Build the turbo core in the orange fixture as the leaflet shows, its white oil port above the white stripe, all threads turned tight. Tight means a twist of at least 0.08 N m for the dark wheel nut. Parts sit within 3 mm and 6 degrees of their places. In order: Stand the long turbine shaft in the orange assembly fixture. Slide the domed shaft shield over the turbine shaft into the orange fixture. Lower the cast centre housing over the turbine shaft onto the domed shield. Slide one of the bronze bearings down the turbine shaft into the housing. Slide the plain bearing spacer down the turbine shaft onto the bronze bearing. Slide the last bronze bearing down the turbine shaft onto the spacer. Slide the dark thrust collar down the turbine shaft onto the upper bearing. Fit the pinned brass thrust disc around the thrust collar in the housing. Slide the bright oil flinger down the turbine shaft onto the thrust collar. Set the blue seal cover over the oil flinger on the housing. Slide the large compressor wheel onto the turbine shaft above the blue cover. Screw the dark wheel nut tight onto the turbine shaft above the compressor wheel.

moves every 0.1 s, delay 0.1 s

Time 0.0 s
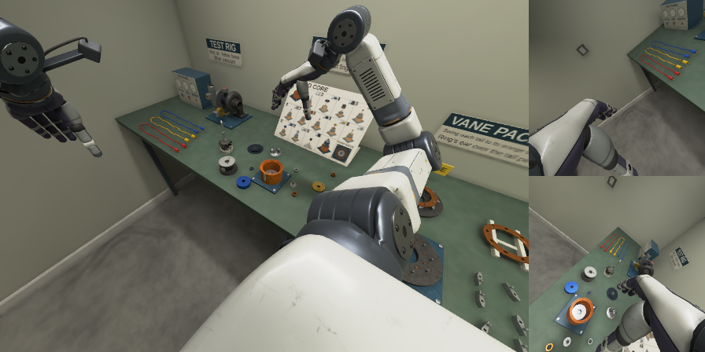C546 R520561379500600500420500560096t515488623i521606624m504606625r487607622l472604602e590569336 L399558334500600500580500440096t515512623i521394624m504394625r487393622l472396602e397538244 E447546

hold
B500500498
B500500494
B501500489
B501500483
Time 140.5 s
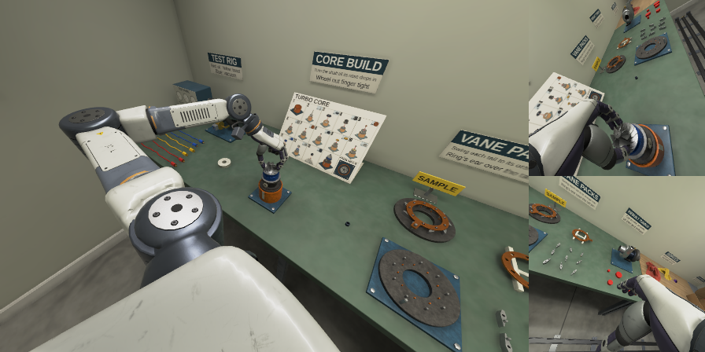C543 R631561160500600500584500554096t515488623i521606624m504606625r487607622l472604602e566569109 L506599371501600500400501507036t516480624i524428626m506429625r490457556l478458551e410550338 E557543

hold
L500502500i500506498m500506499
hold
hold
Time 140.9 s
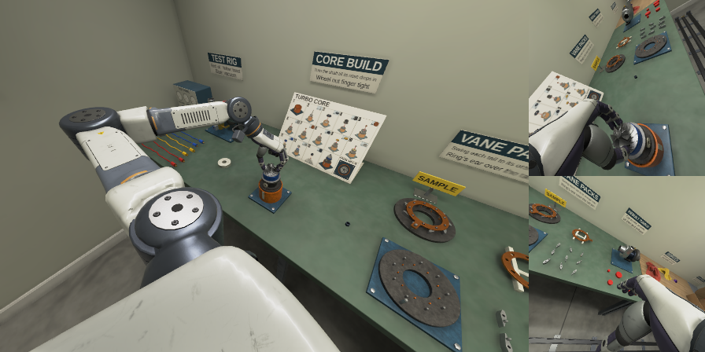C543 R631561160500600500584500554096t515488623i521606624m504606625r487607622l472604602e566569109 L506601371501600500400501507036t516481624i524429625m506429625r490457556l478458551e410550338 E557543

hold
Li499505499m499505499
Lt500495500i499503500m500503500
Lt500501500i500499500m500499500
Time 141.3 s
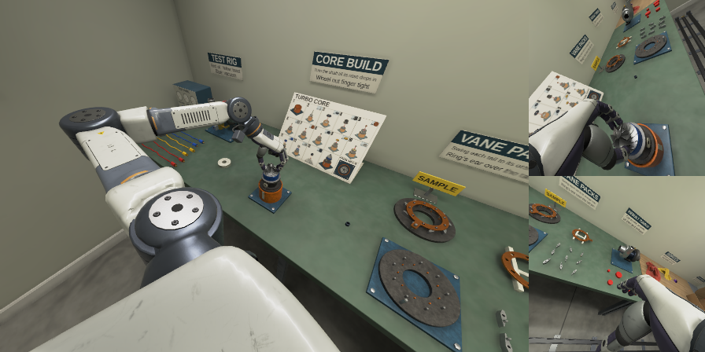C543 R631561160500600500584500554096t515488623i521606624m504606625r487607622l472604602e566569109 L506601371501600500400501507037t516481624i524429625m506429625r490457556l478458551e410550338 E557543

Lt500503500i500498500m500498500
Lt500504500i500496500m500495500
Lt500508500i500491500m500489500r500502502l500501502
Lt500505500m500491500r500501504l500501503
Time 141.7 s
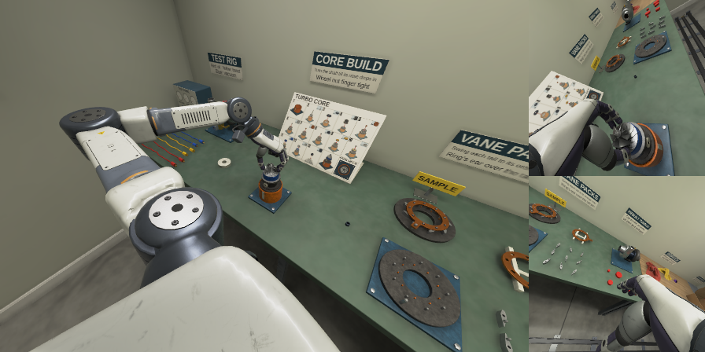C543 R631561160500600500584500554096t515488623i521606624m504606625r487607622l472604602e566569109 L506601371501600499400501507046t515485624i524424625m506424625r490457556l478458551e410550338 E557543

L500499500r500502507l501502506
Ll500501504
Lr500500504
Lr500500502l500500502
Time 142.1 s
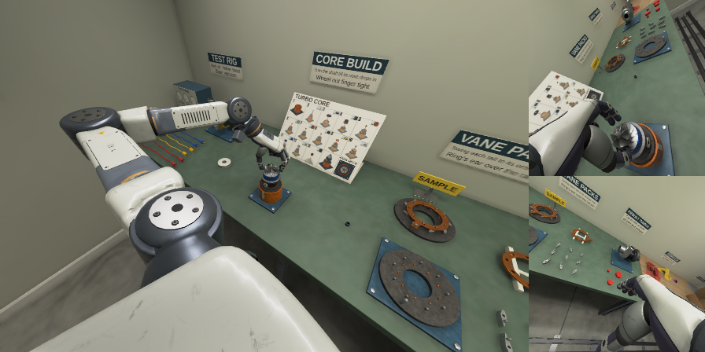C543 R631561160500600500584500554096t515488623i521606624m504606625r487607622l472604602e566569109 L506601371501600499400501507055t515488624i524419625m506418625r490459563l478460556e410550338 E557543

Lr500500502
Lr500500502
Lr500500502l501500501
Ll501500501
Lr500501501
hold
Ll500501501
L500498500t500493500i499507500m500507500
L500489500t500488500i499512500m500512500
L502479499t500488500i500512500m500512500
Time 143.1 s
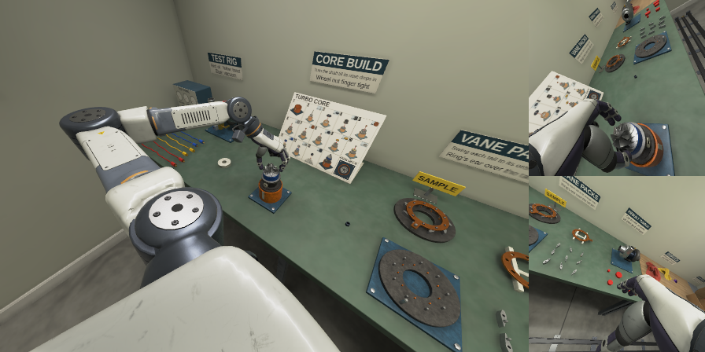C543 R631561160500600500584500554096t515488623i521606624m504606625r487607622l472604602e566569109 L506601371501600499400501507053t515488624i524420625m506419625r490460566l478461559e410550338 E557543

L512474494500498500500t500497500i500501500m500502500
L525476487500496500500t501486497i499506499m500506498r500499498l501499498
L538487481500494500500t500497499i500502500m500503499r500499500l501500500
L547499477500493500500t501485496i499509498m500510497r500500498l501500498
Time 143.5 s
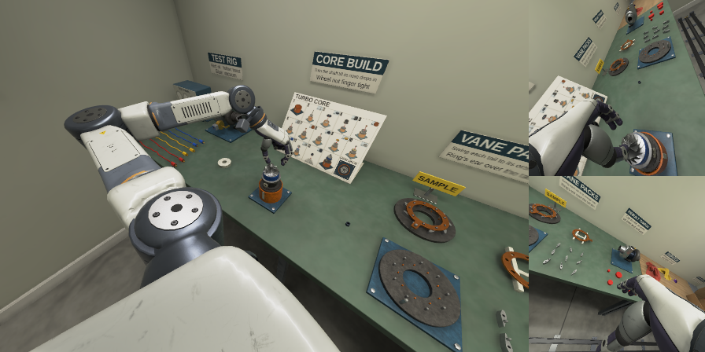C543 R632561160500600500584500554096t515488623i521606624m504606625r487607622l472604602e567569109 L511591368501600500400501504033t516477624i523429625m506429625r490460566l478461559e412550340 E557543

L551508475500492500500t499504501i501498501m500498501r500500501l500500501
L550511475500490500500t500493499i500503500m500502500r500500499l500500499
L549514475500489500500t499507502i501497501m500496502r500500501l500500501
L549516475500489499500
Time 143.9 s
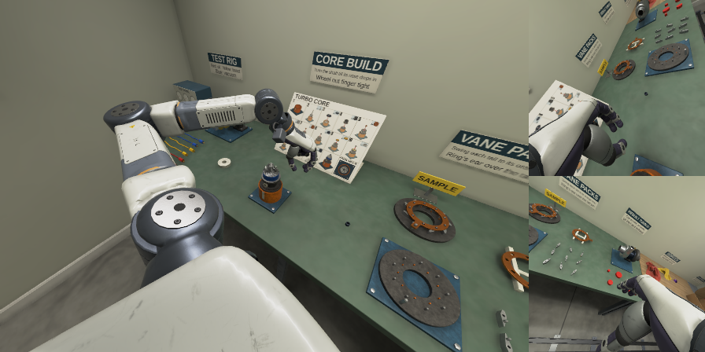C543 R631561160500600500584500554096t515488623i521606624m504606625r487607622l472604602e566569109 L531593358500600500400500493022t516470623i523433625m506433624r490460565l479461559e425552351 E557543

L548519475500489500500
L546522476500488500500e555514521
L545526477500488500500e554513518
L543528479500489499500
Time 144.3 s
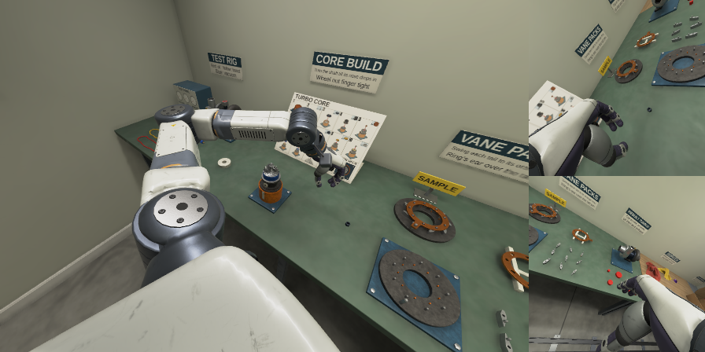C543 R631561160500600500584500554096t515488623i521606624m504606625r487607622l472604602e566570109 L553602347500600500403500475027t515474624i524432625m506432625r490460566l479461559e452559363 E557543

L541533480501490500500
L537538482501490500500
L530543484500491500500
L521543489500493500500
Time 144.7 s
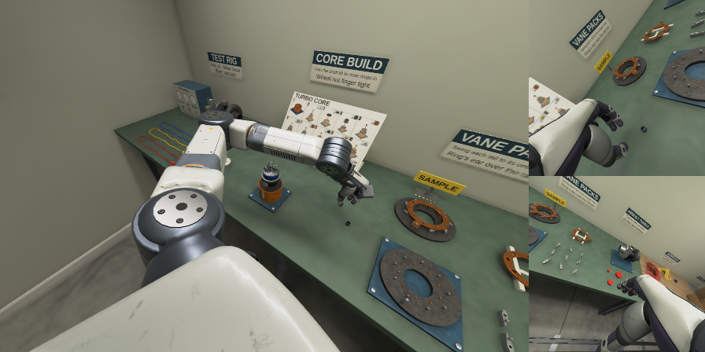C543 R631560160500600500584500554096t515488623i521606624m504606625r487607622l472604602e567569109 L568614339500600500407500463027t515474624i524432625m506432625r490460566l479461559e469564365 E557543

L511537494500496499500
L504528498500498499500
L500517500
L500510500
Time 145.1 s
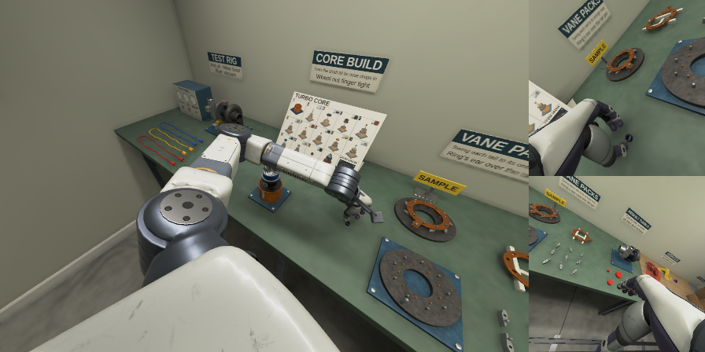C543 R631561160500600500584500554096t515488623i521606624m504606625r487607622l472604602e567569109 L574630336500600500410500456027t515474624i524432625m506432625r490460566l479461559e477573363 E557543

L500504500
hold
L500500500
hold
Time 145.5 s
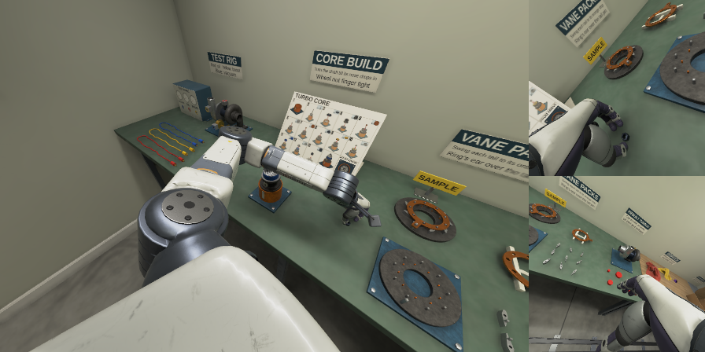C543 R631561160500600500584500554096t515488623i521606624m504606625r487607622l472604602e567569109 L574632336500600500410500456027t515474624i524432625m506432625r490460566l479461559e477573363 E557543

hold
L500504500
L500509499500499500500
L500511499
L500509500
L500505501
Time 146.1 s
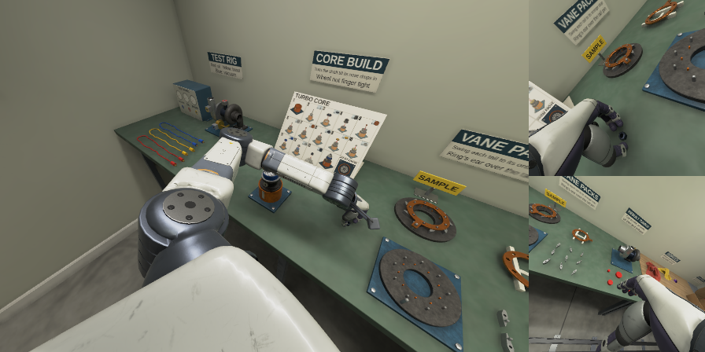C543 R631561160500600500584500554096t515488623i521606624m504606625r487607622l472604602e567569109 L574634336500600500410500455027t515474624i524432625m506432625r490460566l479461559e477575363 E557543

hold
L500501500
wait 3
Lt500500501i500501500m500501500
Lt500496500i500504500m500505500
hold
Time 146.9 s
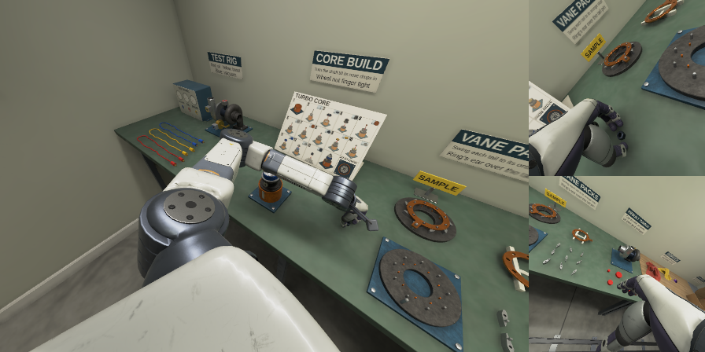C543 R631561160500600500584500554096t515488623i521606624m504606625r487607622l472604602e567569109 L574636336500600500410500455027t515474624i524432625m506432625r490460566l479461559e477576363 E557543

Lt500495500i500504500m500505500
Lt500496500i500505500m500505500
Lt500496500m500505500
Lt500495500i500505500m500505500
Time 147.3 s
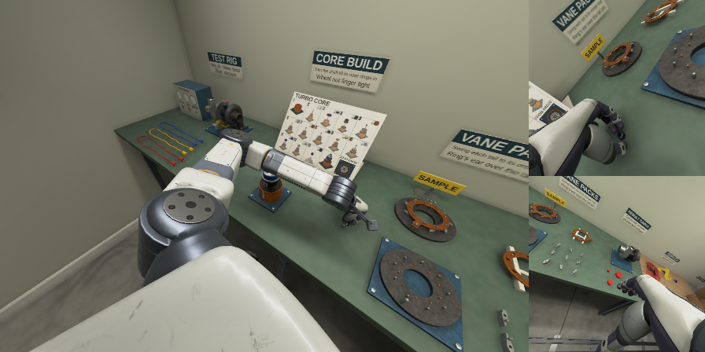C543 R631561160500600500584500554096t515488623i521606624m504606625r487607622l472604602e567569109 L574636336500600500410500455018t515471624i524437625m506438625r490460566l479461559e478576363 E557543

Lt500495500i500505500m500505500
Lt500495500i500505500m500505500
Lt500494500i500505500m500505500
Lt500499500i499500500m500506500
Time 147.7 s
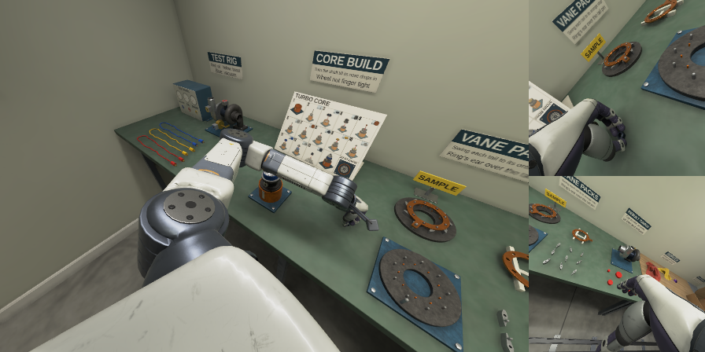C543 R631561160500600500584500554096t515488623i521606624m504606625r487607622l472604602e567569109 L574636336500600500410500455009t515467625i524443626m506444626r490460566l479461559e478575363 E557543

Lt501494498i499502499m500502499
Lt501489496i499504498m500503497r500500498l500500498
Lt501486496i499506498r500500497l501500497
L500501500t501488496
